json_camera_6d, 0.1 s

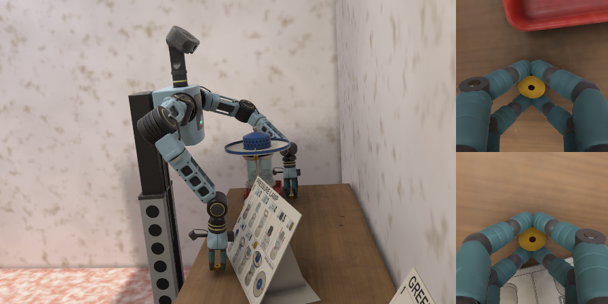R -35 373 1339, -1 95 32, -4 -32 95, 0, tips 19 -6 131, 19 7 131, -19 7 131, -19 -7 131. L 306 205 1955, 8 99 6, 32 -8 94, 0, tips 19 5 131, 19 -7 131, -19 -6 131, -19 6 131. Base. Camera 1414, -9 -97 -21
{"right": {"position": [-0.035, 0.373, 1.339], "rotation": [-0.999, 0.005, -0.037, -0.036, -0.324, 0.945], "gripper": 0.000, "thumb": [0.019, -0.006, 0.131], "index": [0.019, 0.007, 0.131], "middle": [-0.019, 0.007, 0.131], "ring": [-0.019, -0.007, 0.131]}, "left": {"position": [0.306, 0.205, 1.955], "rotation": [-0.943, 0.059, 0.328, 0.323, -0.085, 0.943], "gripper": 0.000, "thumb": [0.019, 0.005, 0.131], "index": [0.019, -0.007, 0.131], "middle": [-0.019, -0.006, 0.131], "ring": [-0.019, 0.006, 0.131]}, "base": [0.000, 0.000, 0.000]}

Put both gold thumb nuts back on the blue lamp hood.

{"right": {"position": [-0.038, 0.346, 1.334], "rotation": [-0.999, 0.004, -0.037, -0.036, -0.325, 0.945], "gripper": 0.000, "thumb": [0.019, -0.001, 0.129], "index": [0.019, -0.001, 0.128], "middle": [-0.019, -0.001, 0.128], "ring": [-0.019, 0.002, 0.128]}, "left": {"position": [0.303, 0.178, 1.949], "rotation": [-0.943, 0.058, 0.328, 0.322, -0.084, 0.943], "gripper": 0.000, "thumb": [0.019, 0.000, 0.129], "index": [0.019, 0.002, 0.128], "middle": [-0.019, 0.002, 0.128], "ring": [-0.019, -0.003, 0.127]}, "base": [0.000, 0.000, 0.000]}
